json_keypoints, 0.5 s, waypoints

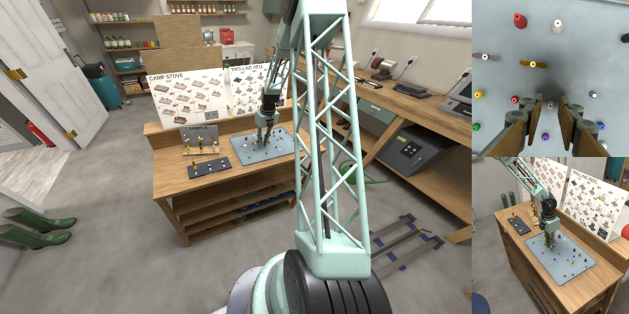R 775 -275 894, 0 0 -100, 0 -100 0, 28. Camera 56 182 1583, 67 -25 -70, -34 -94 0
{"arm": {"points": [774.8, -274.6, 1014.3, 774.7, -250.9, 894.2, 774.7, -299.0, 894.4]}}

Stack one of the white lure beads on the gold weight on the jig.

{"arm": {"points": [774.9, -275.0, 1001.3, 774.8, -251.3, 881.2, 774.8, -299.3, 881.3]}}
